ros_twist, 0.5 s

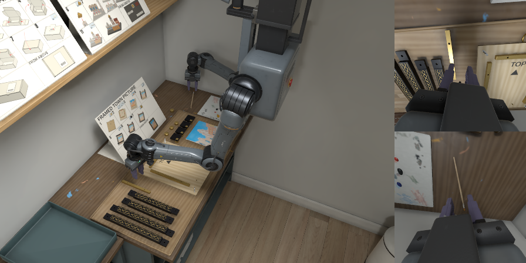R 534 -399 92, 0 1 -100, 94 34 0, 35. L 465 355 84, 0 0 -100, -25 -97 0, 30. Base. Camera -240 1229 1370, 30 -67 -68, -90 -43 2

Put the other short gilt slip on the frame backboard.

right_twist: {linear: {x: 0.000, y: 0.000, z: 0.000}, angular: {x: 0.00, y: 0.00, z: 0.00}}
right_gripper: {position: 0.035}
left_twist: {linear: {x: 0.000, y: 0.061, z: -0.053}, angular: {x: 0.00, y: 0.00, z: 0.44}}
left_gripper: {position: 0.030}
cmd_vel: {linear: {x: 0.000, y: 0.000}, angular: {z: 0.000}}
